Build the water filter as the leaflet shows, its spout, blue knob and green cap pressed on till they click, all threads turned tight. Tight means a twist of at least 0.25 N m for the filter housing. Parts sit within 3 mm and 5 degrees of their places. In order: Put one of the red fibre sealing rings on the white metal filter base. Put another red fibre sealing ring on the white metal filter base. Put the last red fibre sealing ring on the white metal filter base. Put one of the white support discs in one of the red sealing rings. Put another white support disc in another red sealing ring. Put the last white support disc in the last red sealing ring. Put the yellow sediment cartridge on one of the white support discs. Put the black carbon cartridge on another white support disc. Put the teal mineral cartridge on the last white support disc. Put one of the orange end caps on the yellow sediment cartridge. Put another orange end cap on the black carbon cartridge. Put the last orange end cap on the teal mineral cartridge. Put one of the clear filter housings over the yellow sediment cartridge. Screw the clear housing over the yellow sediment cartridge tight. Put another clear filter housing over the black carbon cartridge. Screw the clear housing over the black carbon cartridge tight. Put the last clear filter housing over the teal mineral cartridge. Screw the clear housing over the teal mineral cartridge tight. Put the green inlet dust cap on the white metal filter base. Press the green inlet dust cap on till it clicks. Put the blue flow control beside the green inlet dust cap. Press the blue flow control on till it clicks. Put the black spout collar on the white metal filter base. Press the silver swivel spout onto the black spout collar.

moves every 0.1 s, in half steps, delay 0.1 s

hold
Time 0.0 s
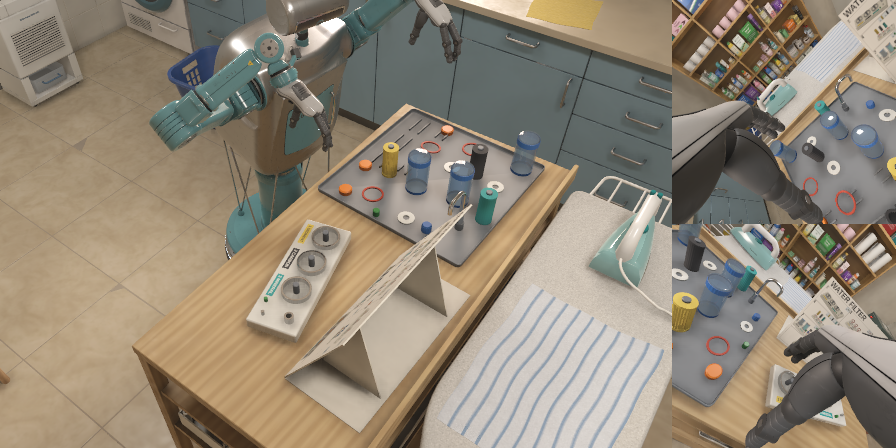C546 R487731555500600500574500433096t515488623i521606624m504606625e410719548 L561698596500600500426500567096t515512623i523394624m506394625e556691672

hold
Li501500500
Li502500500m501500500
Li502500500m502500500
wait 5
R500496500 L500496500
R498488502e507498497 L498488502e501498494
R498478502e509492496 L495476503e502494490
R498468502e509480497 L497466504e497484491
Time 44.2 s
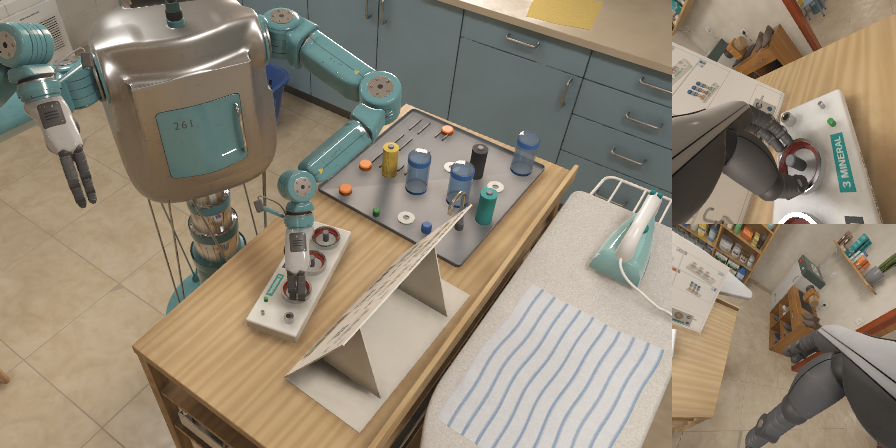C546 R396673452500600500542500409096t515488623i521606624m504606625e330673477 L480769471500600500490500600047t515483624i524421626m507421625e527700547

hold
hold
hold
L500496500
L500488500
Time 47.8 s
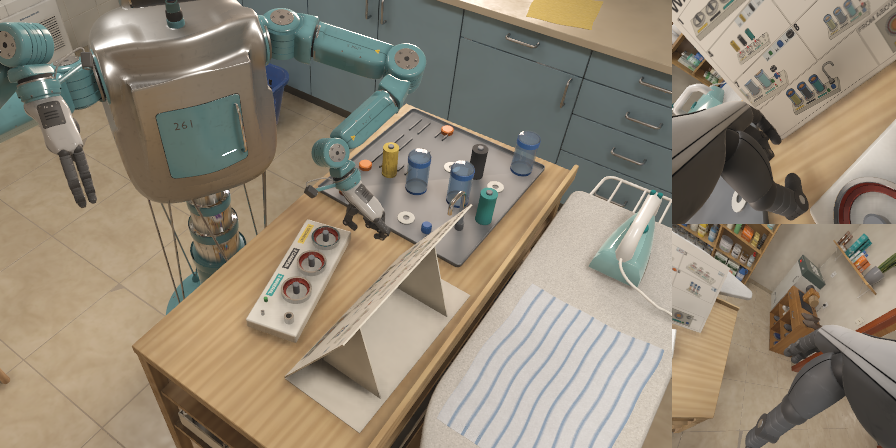C546 R395673452500600500542500409096t515488623i521606624m504606625e330673477 L522770510499600500412500547028t516483608i516424608m506457574e543700577

L576514573502448498500
L575514570500448500500
L573514568500450500500
L559520555500460500500
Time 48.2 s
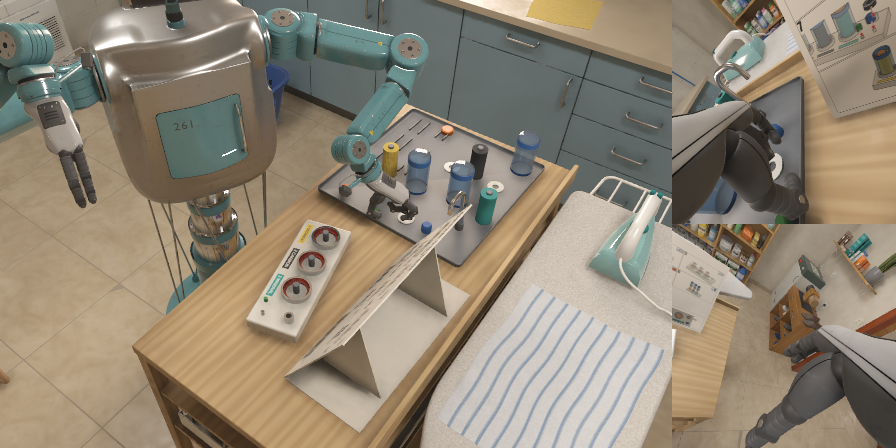C546 R396673452500600500542500409096t515488623i521606624m504606625e331673477 L538773525500600500401500510028t516483607i516423608m506457575e545700589

L540526538502470498500
L519520518502484498500
hold
L500502500500500500500
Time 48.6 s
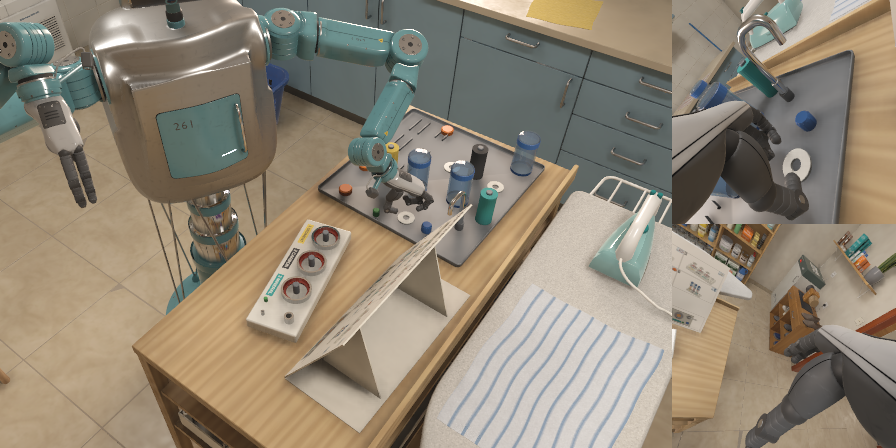C546 R396673452500600500542500409096t515488623i521606624m504606625e331673477 L547777534500600501401500487028t516483607i516423608m506457575e545701593

L500500500
hold
L500506500
L500520500498500500500
L498530498
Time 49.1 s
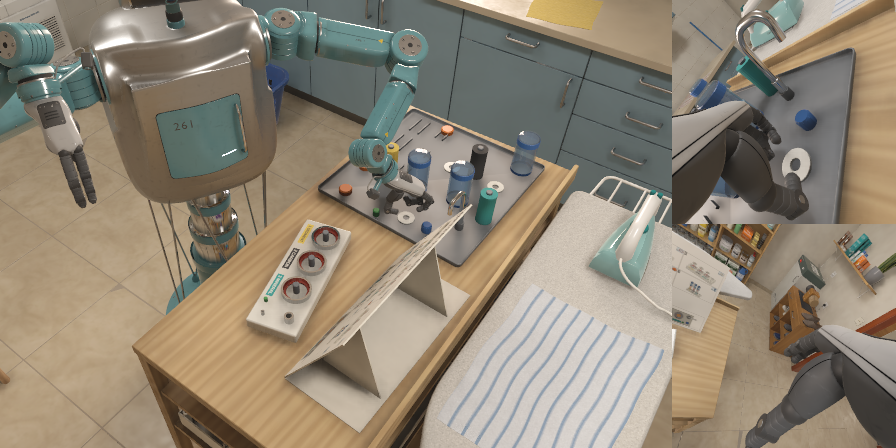C546 R395673452500600500542500409096t515488623i521606624m504606625e331673477 L547778534500600500401500487028t516483607i516423608m506457575e545701593

L498530500e498506487
L500522500
hold
L500502500
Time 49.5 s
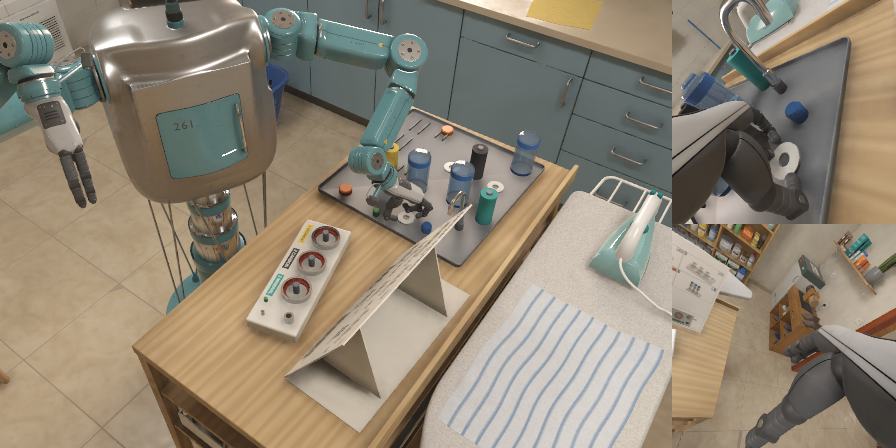C546 R396673452500600500542500409096t515488623i521606624m504606625e331673477 L547783534500600500401500487028t516483607i516423608m506457575e545702592

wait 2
Lt501496500i501505500
Lt501490500i501510500
Lt502489500
Lt500499499i500501499m500500499
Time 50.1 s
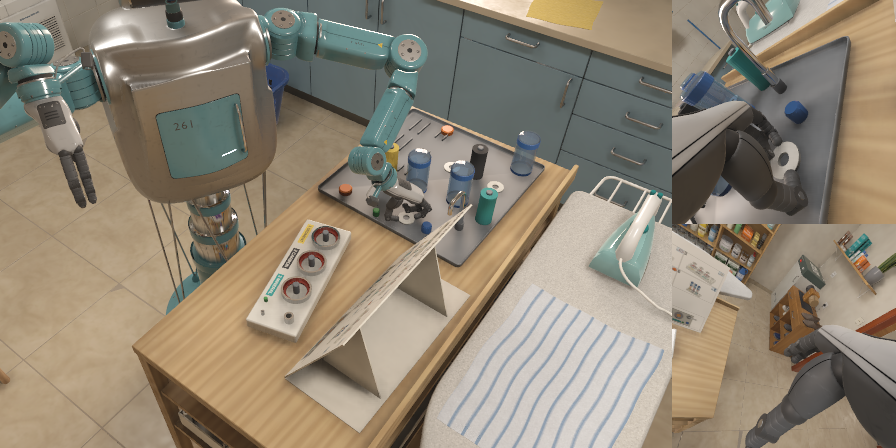C546 R395673452500600500542500409096t515488623i521606624m504606625e331673477 L547783534500600500401500487022t516479607i517428608m506457575e545702592

Lt500498498i501502497m500500497
Li501503497
Lt500496499i501504499m500500497
Lt500495499i500505499m500500497
L498496500i500506499m500500497
